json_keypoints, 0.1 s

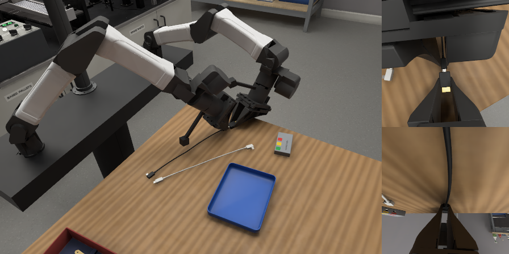R 486 83 815, 32 63 -71, -89 47 1, 10. L 505 121 814, -23 -45 -86, -89 46 0, 19. Camera 778 -531 1413, -42 62 -66, 85 52 -6
{"right": {"points": [447.9, 7.6, 899.8, 499.4, 76.0, 814.4, 473.1, 89.8, 814.8]}, "left": {"points": [533.2, 174.4, 917.5, 488.1, 129.6, 813.9, 522.7, 111.7, 813.9]}}

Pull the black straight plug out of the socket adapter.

{"right": {"points": [445.7, -7.6, 903.8, 491.1, 57.5, 813.2, 473.7, 67.4, 813.8]}, "left": {"points": [532.9, 174.4, 917.6, 492.5, 127.4, 813.9, 518.3, 114.1, 813.9]}}
